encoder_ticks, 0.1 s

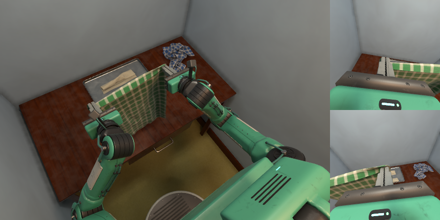R joints 47 17 -29 131 1 -101 34, 614 -159 1360, 95 -1 -31, -1 -100 0, 2. L joints 46 16 -28 131 1 -100 32, 611 156 1358, 95 -1 -31, -1 -100 0, 2. Torso joints 809. Base. Camera 204 204 1996, 35 -35 -87, -58 -81 9
2581,2242,1720,3536,2057,903,2430,2,2570,2233,1730,3544,2060,905,2415,2,809,0,0,2048

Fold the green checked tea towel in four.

2580,2242,1720,3536,2056,903,2430,3,2570,2233,1730,3544,2060,905,2415,3,809,0,0,2048
